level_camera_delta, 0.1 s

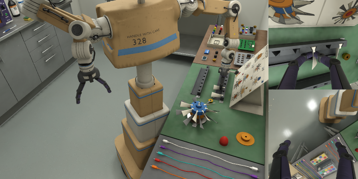R -232 642 757, 0 100 0, 91 0 43, 126, tips 0 -74 146, 0 74 147. L 520 998 1188, -9 97 -21, -41 -23 -88, 0, tips 0 8 145, 0 -7 146. Base. Camera 1809, -5 63 77, 100 8 0

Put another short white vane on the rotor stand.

R500500500 L500499500500500500501t500477486i500534477 B500500500
